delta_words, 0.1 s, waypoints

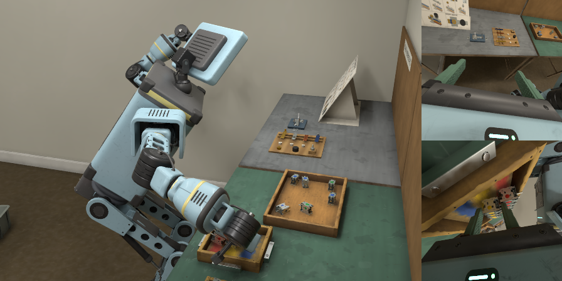R 59 750 1084, -4 65 76, -87 -39 28, 41. L 3 489 2208, 71 56 -43, -53 1 -85, 110. Base. Camera 791, 0 38 92, 100 1 0

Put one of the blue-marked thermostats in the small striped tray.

R right 1 up 1 away 1 tipright 1 L right 0 B500501500
